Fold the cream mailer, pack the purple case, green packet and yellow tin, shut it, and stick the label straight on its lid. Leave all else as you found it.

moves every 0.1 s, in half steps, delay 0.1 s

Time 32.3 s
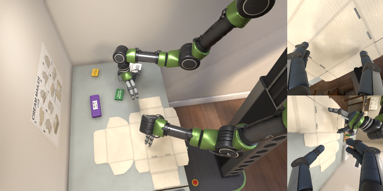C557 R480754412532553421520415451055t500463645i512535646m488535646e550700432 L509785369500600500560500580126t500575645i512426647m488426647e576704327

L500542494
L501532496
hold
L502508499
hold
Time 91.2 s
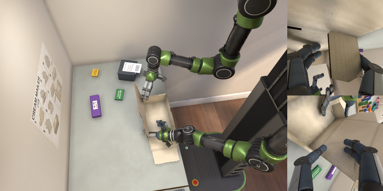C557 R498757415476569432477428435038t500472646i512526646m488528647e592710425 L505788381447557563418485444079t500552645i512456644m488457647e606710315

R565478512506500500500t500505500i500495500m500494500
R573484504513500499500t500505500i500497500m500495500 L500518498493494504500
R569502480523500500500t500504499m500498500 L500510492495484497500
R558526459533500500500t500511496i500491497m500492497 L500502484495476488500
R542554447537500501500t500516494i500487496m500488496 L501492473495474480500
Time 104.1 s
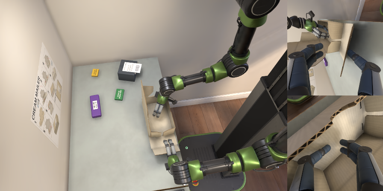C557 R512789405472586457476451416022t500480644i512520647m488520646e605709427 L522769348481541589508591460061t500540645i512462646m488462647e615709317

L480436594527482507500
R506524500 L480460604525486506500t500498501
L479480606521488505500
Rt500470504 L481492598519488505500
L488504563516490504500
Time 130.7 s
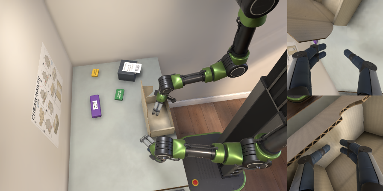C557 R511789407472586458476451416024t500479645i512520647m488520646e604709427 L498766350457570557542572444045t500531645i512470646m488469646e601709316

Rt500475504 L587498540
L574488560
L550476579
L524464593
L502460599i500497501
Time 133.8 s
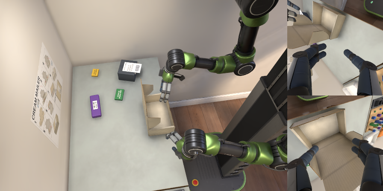C557 R517739408478587456508457410086t500447646i512551647m488551647e612707428 L526744336467577555530564429045t500531645i512470647m488469647e623708316

R466394506517464523500 L514516403479516484500
R451400506520464519500 L511522422484514482500
R434408508521464516500 L508524442487510484500
R417428512524462510500 L505518464490506489500
R401448516526464504500
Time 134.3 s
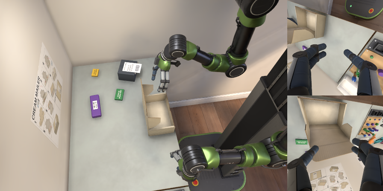C557 R509719409477589460536470412086t500448646i512551647m488551647e601709427 L529747318480585549529553420045t500531645i512470647m488469647e618709318

R393470516525464498500
R390484518525464492500
R393494516522466485500 L501500502500500500500
R397498517521466481500
R397502515520466478500 L502500500
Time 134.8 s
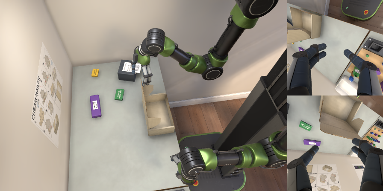C557 R484712413491596473560484422086t500448646i512551647m488551647e566706422 L529748316483587547529550418045t500531645i512470647m488469647e617709318

R397510515519464480500
R401530514516462485500
R407554516515460491500
R420578513513458497500
R435596511512456503500
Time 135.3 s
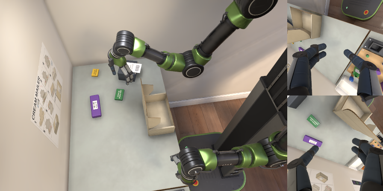C557 R463718417510599486578484440086t500448646i512551647m488551647e548699421 L529748316483587547529550418045t500531645i512470647m488469647e618709318

R455610507510456509500
R468618504507456512500
R481622503507456514500
R487622501507458514500
R494614500505460514500
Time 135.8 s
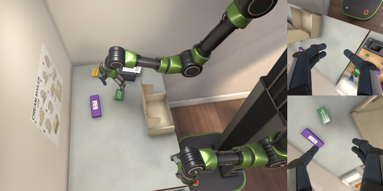C557 R453742418508600496594492468086t500448646i512551647m488551647e551700422 L530748316483587547529550418045t500531645i512470647m488469647e618709318

R498602500503466511500
R502584499501472511500
R502564499502478509500
R504540499500486506500
hold
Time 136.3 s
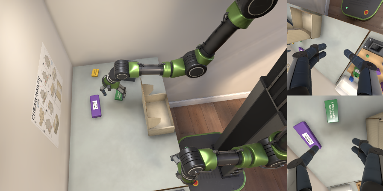C557 R452761418501600500600499490086t500448646i512551647m488551647e555702423 L529748316483587547529550418045t500531645i512470647m488469647e618709318

hold
hold
R502498500500500500500
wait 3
R504496501 L504496499
hold
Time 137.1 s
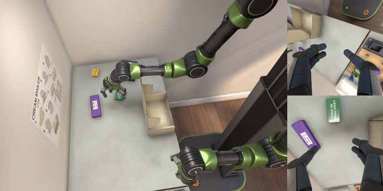C557 R452762418500600500600500492086t500448646i512551647m488551647e556702423 L530748316483587547529550418045t500531645i512470647m488469647e618709318

hold
hold
hold
B501497502
B503489509
B505476519
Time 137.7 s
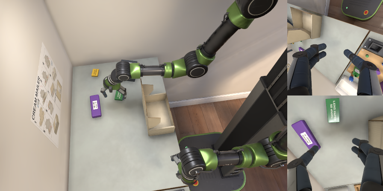C557 R452762418500600500600500492086t500448646i512551647m488551647e555703424 L530748316483587547529550418045t500531645i512470647m488469647e617709319

B509463530
B512452538
B514445544
R499502506 B515441547
B516441547
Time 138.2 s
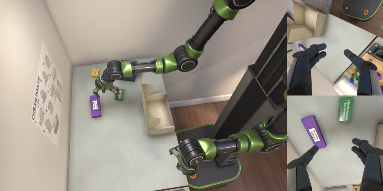C557 R438762419500600500600500505086t500448646i512551647m488551647e538702439 L529748328477587544540550423045t500531645i512470647m488469647e615709344

B515445545
B513452540
B510461532
B506472522
B503486512
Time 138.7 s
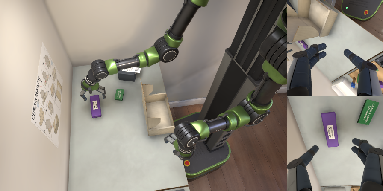C557 R423763417501600500598500519086t500448646i512551647m488551647e522703449 L525748339471587540550550429045t500531645i512470647m488469647e610709364

hold
hold
hold
hold
hold
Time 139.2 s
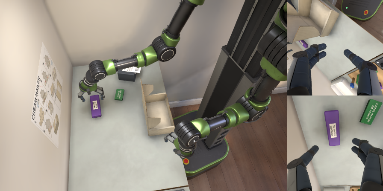C557 R422762415500600500598500521086t500448646i512551647m488551647e520703450 L526748340470587540551550430045t500531645i512470647m488469647e609709367

hold
hold
hold
hold
hold
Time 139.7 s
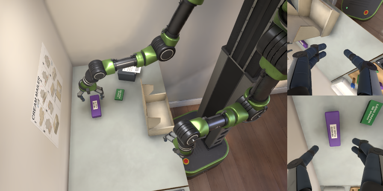C557 R421762416500600500598500521086t500448646i512551647m488551647e519703450 L525748341470587540551550430045t500531645i512470647m488469647e609709367

hold
hold
R497524505
R494548509
R494572509
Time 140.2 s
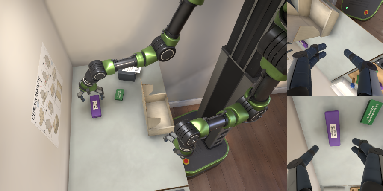C557 R421764416500600500598500521086t500448646i512551647m488551647e519702450 L525748340470587540551550430045t500531645i512470647m488469647e609709367

R494580507
R497574503
R500562502500500502500
R502536500
R502516500
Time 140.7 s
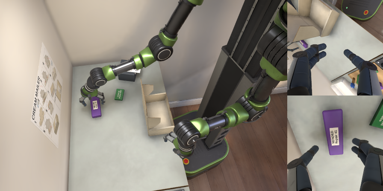C557 R420779417501600500598499521086t500448646i512551647m488551647e516701449 L525748340470587540551550430045t500531645i512470647m488469647e609709367

hold
hold
hold
R501520502t500504500i500496500m500495500
R501540502
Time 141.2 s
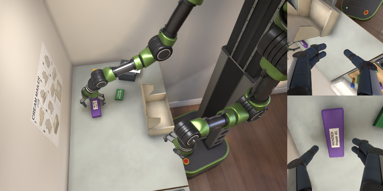C557 R420782417500600500598500521085t500448646i512551647m488550647e515701449 L525748340470587540551550430045t500531645i512470647m488469647e609709367

R501552502500502500500t500504500m500495500
R502546500t500504500i500496500m500495500
R502528500t500504500i500496500m500495500
Rt500505500i500496500m500495500
R502502500t500505500i500496500m500495500
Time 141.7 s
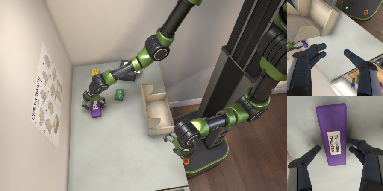C557 R420790417500600500598500520072t500455646i512545647m488542647e511699448 L525748340470587540551550430045t500531645i512470647m488469647e609709367

Rt500505500i500496500m500495500
Rt500505500i500496500m500495500
Rt500505500i500495500m500495500
Rt500505500i500495500m500495500
Rt500505500i500495500m500495500
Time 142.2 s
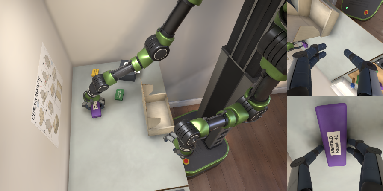C557 R420790417500600500598500520058t500462646i512539647m488536647e511699448 L525748340470587540551550430045t500531645i512470647m488469647e609709367

Rt500505500i500495500m500495500
Rt500501500i500495500m500499500
Ri500494500m500501500
Rt500502500i500499500m500499500
Rt500506499i500498499m500496499
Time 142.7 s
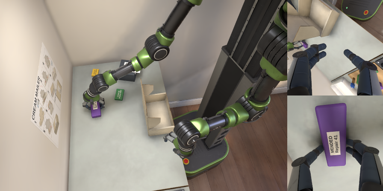C557 R420790417500600500598500520053t500464646i512535647m488534647e511699448 L525748340470587540551550430045t500531645i512470647m488469647e609709367

Rt500511498i500495499m500493499
R504486501t500512497i500492498m500491498
R504462499
R514434493500502500500t500510498i500491498
R526410486500504500500m500491499
R538394479500506500500
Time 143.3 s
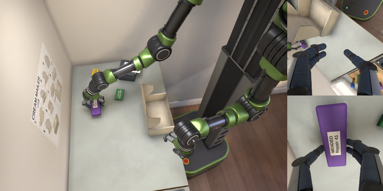C557 R421781416500600500598500519051t500466645i512534647m488534646e517701449 L525748340470587540551550430045t500531645i512470647m488469647e609709367

R548390475500506500500
R553390470500508500500
R555392469
R558394467500508498500
R558394467
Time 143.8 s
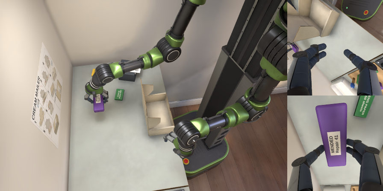C557 R432758410499600500599501514051t500466645i512534647m488534647e528705451 L525748340470587540551550430045t500531645i512470647m488469647e609709367

R558394467500508498500
R558394467
R558394467500508500500
R556394467500506500500
R556394467500506498500
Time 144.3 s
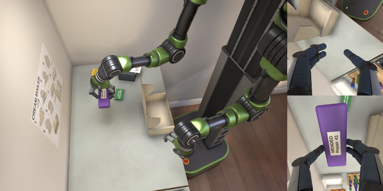C557 R444736403499600500600501509051t500466645i512534647m488534647e532706449 L525748340470587540551550430045t500531645i512470647m488469647e609709367

R556394467500506498500
R558394467500508498500
R558394467
R558400467500506500500
R555408469500506500500
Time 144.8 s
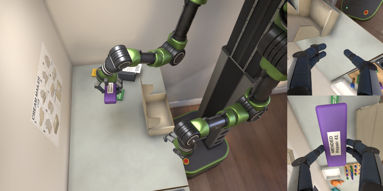C557 R456713396499600500600501505051t500466645i512534647m488534647e530705443 L525748340470587540551550430045t500531645i512470647m488469647e609709367

R551426472500506498500
R544444474
R534464482500504498500
hold
hold
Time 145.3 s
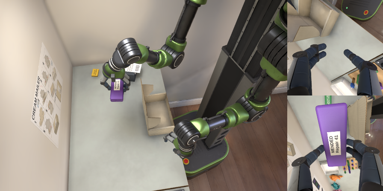C557 R465702391500600500600500501051t500466645i512534647m488534647e528703437 L525748340470587540551550430045t500531645i512470647m488469647e609709367

hold
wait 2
B499500500
B492500503
B479499509
B465499515
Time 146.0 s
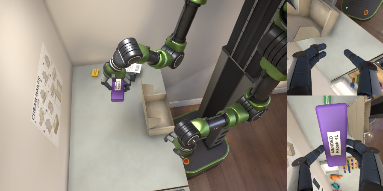C557 R466703390501600500600499501051t500466645i512534647m488534647e531703438 L527748340470587540552550431045t500531645i512470647m488469647e613709369

B452499520
B444498523
B440498525
B441498524
B446498522
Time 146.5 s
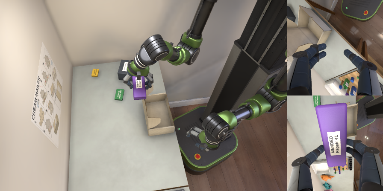C557 R496701394500600500600500510051t500466645i512534647m488534647e556703446 L560748349467587537557550435045t500531645i512470647m488469647e643709384

R490504498 B455498519
B467499514
B481500508
hold
hold
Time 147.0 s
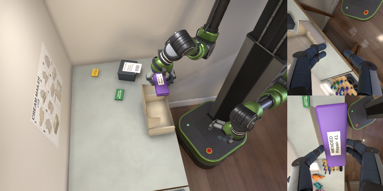C557 R514701397500600500599500515051t500466645i512534647m488534647e569703451 L580747355465587535560550438045t500531645i512470647m488469647e658709393

hold
hold
hold
hold
hold
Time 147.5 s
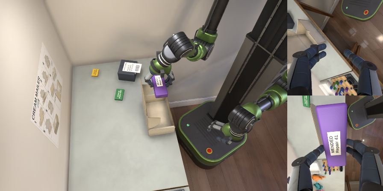C557 R511702395500600500599500515051t500466645i512534647m488534647e568703451 L578748354465587536561550438045t500531645i512470647m488469647e658709393

hold
hold
hold
hold
hold
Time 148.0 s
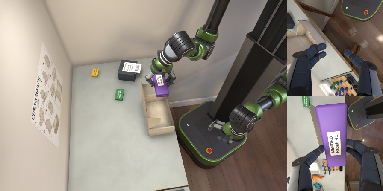C557 R512702396500600500599500515051t500466645i512534647m488534647e568703451 L579748354465587536560550438045t500531645i512470647m488469647e658709393

R515516506
R527540507
R537570507
R541590508
R541602508
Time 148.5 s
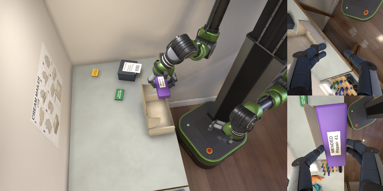C557 R515708397500600500599500515051t500466645i512534647m488534647e572705455 L579748354465587536560550438045t500531645i512470647m488469647e658709393

R541608508
R539610508
R537612507
R532612506
R525610506
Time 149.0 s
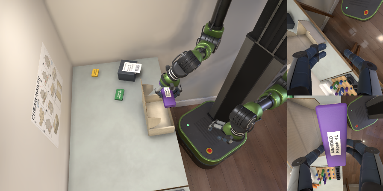C557 R524734398500600500599500515051t500466645i512534647m488534647e584709470 L579748354465587536560550438045t500531645i512470647m488469647e658709393

R509602504
R491590502
R462572497
R440562493
R434556492
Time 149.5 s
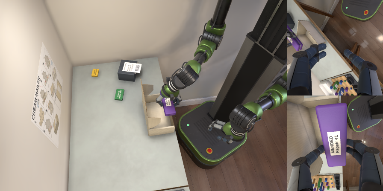C557 R523754398500600500599500515051t500466645i512534647m488534647e585709472 L579748355465587536560550438045t500531645i512470647m488469647e658709393

R442556494
R462554497
R480546499
R491530502
R498514501
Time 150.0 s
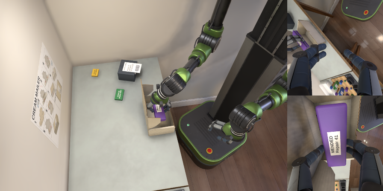C557 R513766396501600500599499515051t500466645i512534647m488534647e581709469 L579748354465587536560550438045t500531645i512470647m488469647e658709393

hold
hold
hold
R506518510
R508540517
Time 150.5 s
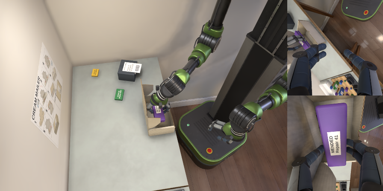C557 R513768397500600500599500515051t500466645i512534647m488534647e581709469 L579748354465587536560550438045t500531645i512470647m488469647e658709393

R508566517
R506580510
R505582503
R504576501
R502560500
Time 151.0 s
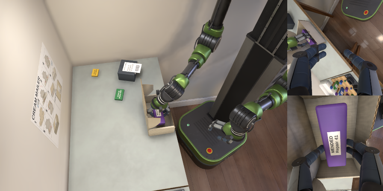C557 R514784398500600500599500515051t500466645i512534647m488534647e581709469 L579748354465587536560550438045t500531645i512470647m488469647e658709393

R501544502
R501524502
R501510502t500509499m500490498
hold
hold
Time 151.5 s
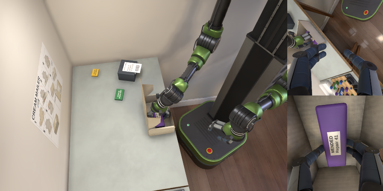C557 R514790399500600500599500515051t500465645i512534646m488534646e580708467 L579748354465587536560550438045t500531645i512470647m488469647e658709393

Rt500507499i500494499m500493499
Rt500503500i500498500m500498500
Rt500499500i500501500m500501500
Rt500498500i500502500m500502500
Rt500497500i500504500m500504500
Rt500496500i500505500m500504500
Rt500496500m500504500
Rm500503500
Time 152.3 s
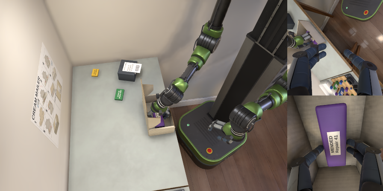C557 R514790398500600500599500515061t500460646i512539647m488538646e580708467 L579748354465587536560550438045t500531645i512470647m488469647e658709393

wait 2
R501496502
R501474502
R502450500
R500422500
R500408500
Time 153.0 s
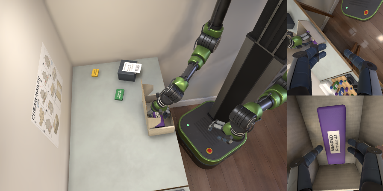C557 R514786399500600500599500515064t500459646i512540647m488540646e581709468 L579748354465587536560550438045t500531645i512470647m488469647e658709393

R501414502
R501434502
R501462502500500500500
hold
hold
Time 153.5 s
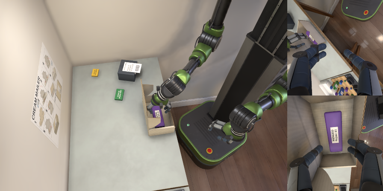C557 R514770399500600500599500515064t500459646i512540647m488540646e583709470 L579748354465587536560550438045t500531645i512470647m488469647e658709393

hold
R504474507t500496500i500504500m500504500
R510450517t500492500i500508500m500508500
R523430541
R535428565t500495500
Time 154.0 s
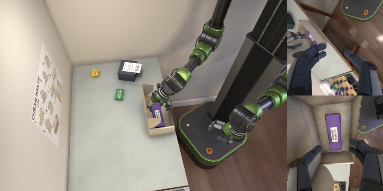C557 R515763401500600500599500515076t500453646i512546647m488546647e584709473 L579748354465587536560550438045t500531645i512470647m488469647e658709393

R547444590
R552462604
R552480614
R541490616
R517496612500504500500
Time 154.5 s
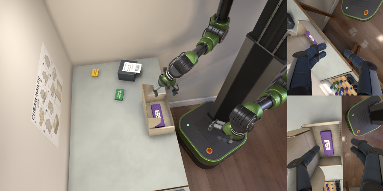C557 R525755422500600500599500515079t500451646i512548647m488547646e599709490 L579748355465587536560550438045t500531645i512470647m488469647e658709393

R487498602500506500500
R448500582500508500500
R414500563502510500500
R391500540502510500500
R378500525502510500500
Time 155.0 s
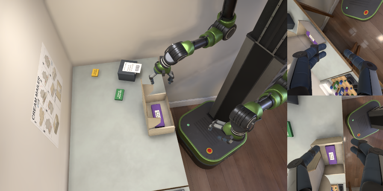C557 R513755439500600499600500509079t500451646i512548647m488548646e603708488 L579748355465587535560550438045t500531645i512470647m488469647e658709393

R375498514500510500500
R374498507500510500500
R375498506501510502500
R375498504501510502500
R375502504501510502500
